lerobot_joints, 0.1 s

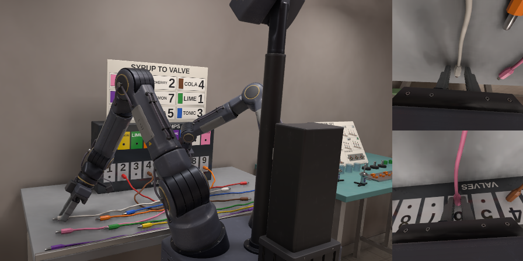R joints -13 46 11 88 -66 39 65, 621 -58 81, 53 0 -85, 1 100 0, 14. L joints -7 34 -31 108 -59 37 115, 436 443 17, 4 53 -85, -100 8 0, 29. Torso joints 502. Base. Camera -673 622 475, 85 -51 -14, -51 -86 5
{"right_j1.pos": -12.7, "right_j2.pos": 45.8, "right_j3.pos": 11.4, "right_j4.pos": 87.9, "right_j5.pos": -66.2, "right_j6.pos": 38.6, "right_j7.pos": 64.6, "right_grip.pos": 13, "left_j1.pos": -6.9, "left_j2.pos": 34.4, "left_j3.pos": -31.0, "left_j4.pos": 107.6, "left_j5.pos": -59.0, "left_j6.pos": 36.8, "left_j7.pos": 115.4, "left_grip.pos": 26, "t1.pos": 501.7, "forward.pos": 0.0, "left.pos": 0.0, "turn_left.pos": 0.0}

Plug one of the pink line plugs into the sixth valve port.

{"right_j1.pos": -12.7, "right_j2.pos": 45.5, "right_j3.pos": 11.4, "right_j4.pos": 88.3, "right_j5.pos": -66.2, "right_j6.pos": 38.6, "right_j7.pos": 64.6, "right_grip.pos": 26, "left_j1.pos": -7.0, "left_j2.pos": 34.4, "left_j3.pos": -30.9, "left_j4.pos": 107.7, "left_j5.pos": -59.0, "left_j6.pos": 36.9, "left_j7.pos": 115.5, "left_grip.pos": 0, "t1.pos": 501.7, "forward.pos": 0.0, "left.pos": 0.0, "turn_left.pos": 0.0}
